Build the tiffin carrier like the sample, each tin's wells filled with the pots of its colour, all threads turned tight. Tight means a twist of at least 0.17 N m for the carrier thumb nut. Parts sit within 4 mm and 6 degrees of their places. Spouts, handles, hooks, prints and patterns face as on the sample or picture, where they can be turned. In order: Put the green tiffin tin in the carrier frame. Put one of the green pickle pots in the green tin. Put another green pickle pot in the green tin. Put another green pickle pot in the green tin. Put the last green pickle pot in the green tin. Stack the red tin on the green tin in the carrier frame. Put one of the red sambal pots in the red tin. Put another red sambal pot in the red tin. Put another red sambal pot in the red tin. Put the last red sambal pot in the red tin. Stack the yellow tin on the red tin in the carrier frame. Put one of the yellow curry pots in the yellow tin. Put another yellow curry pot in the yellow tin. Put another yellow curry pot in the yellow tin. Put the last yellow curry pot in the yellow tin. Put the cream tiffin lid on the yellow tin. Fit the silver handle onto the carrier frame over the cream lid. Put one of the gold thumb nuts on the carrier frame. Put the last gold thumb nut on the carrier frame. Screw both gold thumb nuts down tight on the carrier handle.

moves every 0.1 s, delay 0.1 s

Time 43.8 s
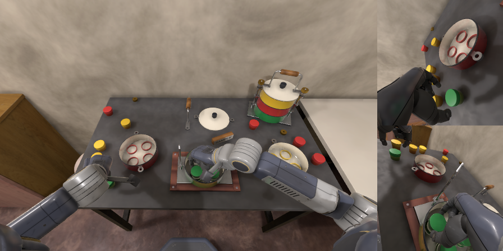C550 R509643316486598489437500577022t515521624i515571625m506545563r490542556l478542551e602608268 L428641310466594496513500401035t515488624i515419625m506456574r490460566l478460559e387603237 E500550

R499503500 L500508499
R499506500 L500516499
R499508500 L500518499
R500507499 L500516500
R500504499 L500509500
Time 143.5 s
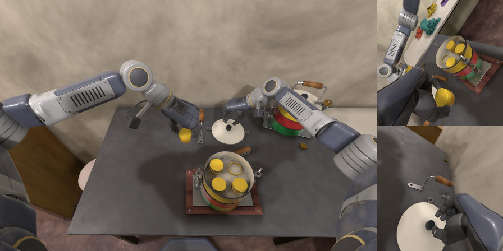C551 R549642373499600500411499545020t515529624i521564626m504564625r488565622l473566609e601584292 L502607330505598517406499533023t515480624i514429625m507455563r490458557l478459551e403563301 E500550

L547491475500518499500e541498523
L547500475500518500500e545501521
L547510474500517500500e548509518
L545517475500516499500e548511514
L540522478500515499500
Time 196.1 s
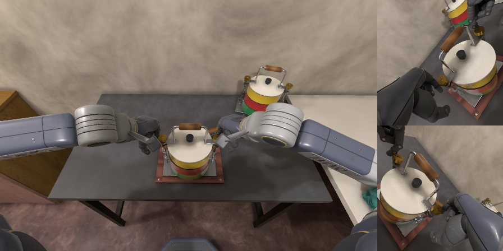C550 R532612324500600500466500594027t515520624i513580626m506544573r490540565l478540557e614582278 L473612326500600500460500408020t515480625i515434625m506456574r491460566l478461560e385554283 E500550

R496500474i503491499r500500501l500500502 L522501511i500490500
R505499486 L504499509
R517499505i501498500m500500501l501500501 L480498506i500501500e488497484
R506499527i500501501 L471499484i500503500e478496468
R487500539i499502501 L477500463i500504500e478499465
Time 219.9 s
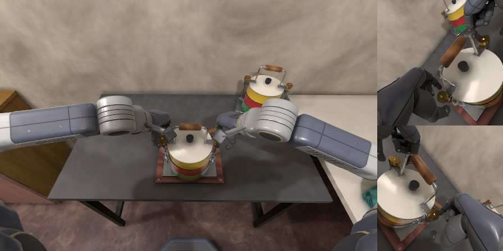C550 R530613327500600500465500594024t515520624i515574626m506544574r490540566l479540559e613579280 L480613331500600500460500408024t515480625i515426625m506456574r491460566l478461560e392556291 E500550

R511500480
R511500488i501493499
R507499502i500497500e504496494
R500500513i500499500
R492500521i500501500
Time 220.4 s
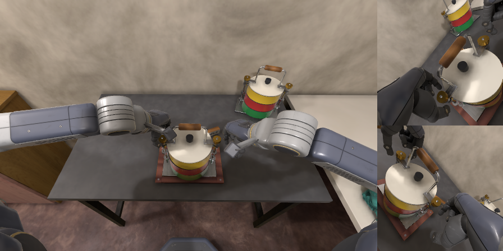C550 R535613321500600500465500594024t515520624i515573625m506544574r490540566l479540559e617580272 L480613331500600500460500408024t515480625i515426625m506456574r491460566l478461560e392556292 E500550

R487500523
R488499515
R492499504
R496499494
R499499487
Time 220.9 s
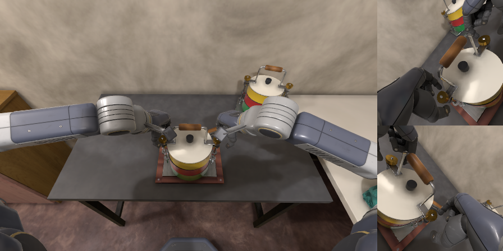C551 R530613329500600500465500594024t515520624i515574625m506544574r490540566l479540559e613579280 L480613331500600500460500408024t515480625i515426625m506456574r491460566l478461560e392556291 E500550

R504499480
R509500476e510500484
R512500479i501496500e511498481
R512499488i501495500
R507500502
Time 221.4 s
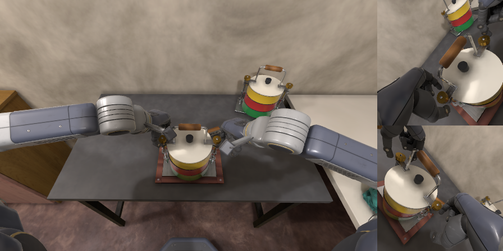C551 R533613320500600500465500594025t515520624i515575625m506544574r490540566l479540559e616579274 L480613331500600500460500408024t515480625i515426625m506456574r491460566l478461560e392556291 E500550

R499500513i500499500
R491500521
R485500523
R479499514
R476499503
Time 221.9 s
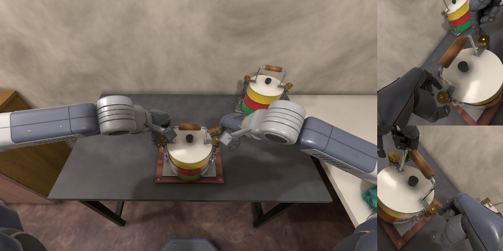C551 R532613328500600500465500594024t515520624i515573625m506544574r490540566l479540559e614579278 L480613331500600500460500408024t515480625i515426625m506456574r491460566l478461560e392556291 E500550

R483500498e489497516
R494500498
hold
hold
hold
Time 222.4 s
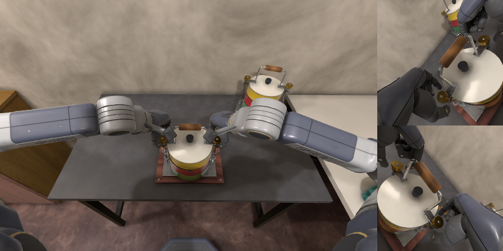C550 R525613329500600500465500594024t515520624i515573625m506544574r490540566l479540559e609578285 L480613331500600500460500408024t515480625i515426625m506456574r491460566l478461560e392556291 E500550

R501500500495497506500t500503500i500497500 L499500499500496494500t500497500i500503500
R502500500491494512500t500504499i500496499m500500499r500500499 L497500499500492487500t500495499i500504499r500500499e487518483
R503500501489492516500t500503500i500498500m499500500r500500499 L497500498500489482500t500497500i500503500
R503500501488491518500t500503500i500497500 L497500498500488481500t500496500i500503500
R503501502487491519500t500500501i500500501r500500501 L497500499499488481500t500501500i500500501e486531472
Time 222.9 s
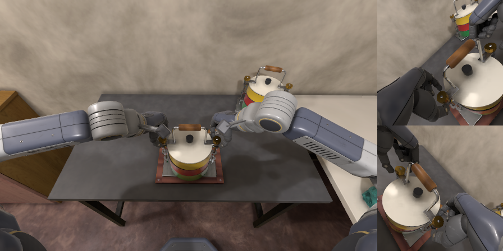C550 R525614329486598489458504590019t515523624i515570625m506544574r490540566l479540559e613583278 L480613331516599500470505405019t515477624i515429625m506456574r491460566l478461560e387563285 E500550

R502501502487492518500t500503500i500496500r500501500 L497501499499489481500t500501500
R502501502488492518500t500499500i500501500m501500500r500500501 L497501498500489480500
R502501502488491518500 L497501498500488480500e495536465
R502502501487491518500 L497501498500488481500
R502502501487491518500 L498501498500488481500
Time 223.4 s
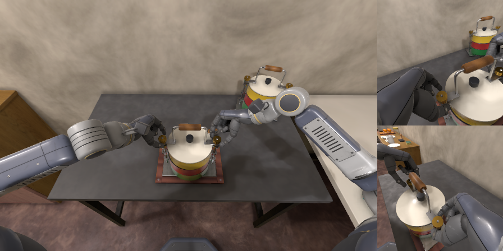C550 R526613330458583463442507581018t515523624i516570625m506544574r490540566l479540559e611594271 L480613331550586506495510401020t515477624i515429626m506456574r491460566l478461560e381581267 E500550

R501503501487491518500 L498502498499489481500
R501503501488491518500 L498502498499489481500
R501502501489492516500 L498502498499488481500
R501502501491493513500 L498502497500488481500
R500501500495496508500 L498502497500490483500
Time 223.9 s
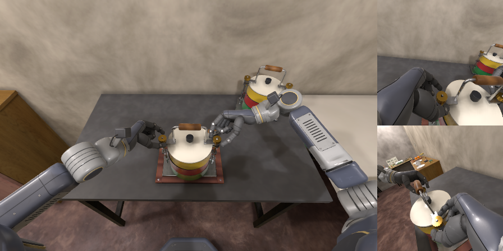C550 R526614330443554438428502569020t515523624i515571626m507544574r490540567l479539560e603603274 L479613331575564519520506402020t515477624i515429626m506456574r491460566l478461560e387602246 E500550

R500500499498499503500 L499501498500492486500
L500501498500495492500
L500500499
hold
hold
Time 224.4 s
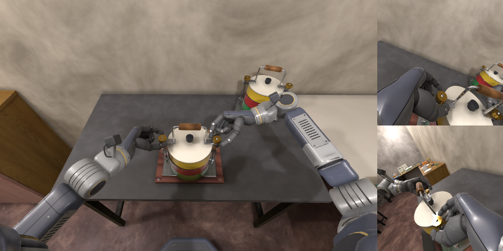C550 R526614330441547434425500566020t515523624i515571625m507544574r490540567l479539560e601604276 L479613331583547529533500405020t515477624i515429626m506456574r491460566l478461560e395611234 E500550

R500499499t500504500i500496500 L499501498500501500500t500496500i500506499
R499498499500500499500t500505500i500495500 L498501498t500495500i500507499
Ri500495500
R500500499t500504500i500495500e502496502 Lt500496500i500504500
Rt500499500i500495500 Lt500493498i501507498
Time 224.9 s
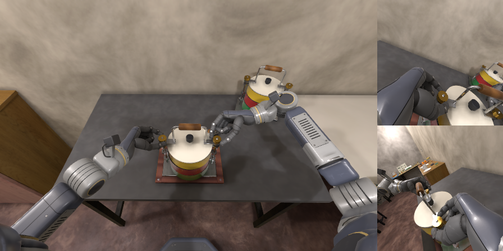C550 R526614330442547434425501566014t515526624i516567626m507544574r490540567l479539560e601603276 L478614331584547528532500405014t515474624i515434625m506456574r491460566l478461560e394610234 E500550

Rt500508498i500492498r500500499 Lt502476492i504523492m500500497r499500498l501500498
Rt502525491i504475490m500500497r500500497l500500498 Lt505461482i507537481r500500497
R500500499t504540482i507462480 Lt505458479i507539478m500500497l501500497
Rt505543478i508459476m500500497r500500497l500500497 L499499499500500500500t505458479i507540477m500500497r500500497
Ri508459476m500500497r500500497 Lm500500497r500500497l501500497
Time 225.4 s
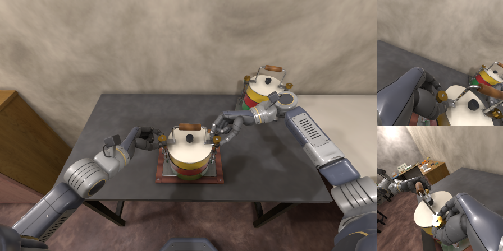C550 R525614330442547434425501566010t516529624i516564625m507544572r490540564l479540558e602603276 L479614331584547528531500405009t516471624i516436625m506456571r490460563l479461558e394610234 E500550

Rm500500497r500500497l501500498 Lm500500497
Rt505541479m500500497r500500497l501501498 Lm500500497r500500497l500500498
Rm500500497r500500497l501501498 Lm500500497l500500498
hold
R501500500500502500500m500500497r500501497l500500498 L498500499500501500500m500500497r499499498l500499498
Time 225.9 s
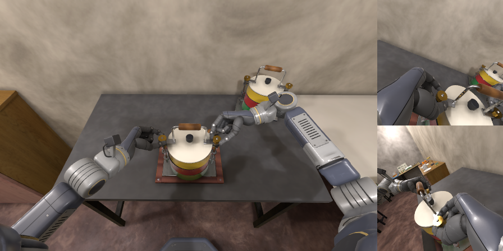C550 R525614330442547434425500566009t516530624i515564625m507544568r490540560l479540555e602603276 L479614331584547528531500405009t515470624i516436625m506456567r491460559l479461554e394610234 E500550

R502499500500508500500 L498501499499508500500
R503499499501515500500m500500497l500500498 L498501500499515500500
R503500499500516500500 L497501501500516500500i508541477m500499498r500499499l500499499
R503500499500514500500m500501498r499501499l500501499 L498501501500514500500
R503500499500513499500 L498501501499513500500
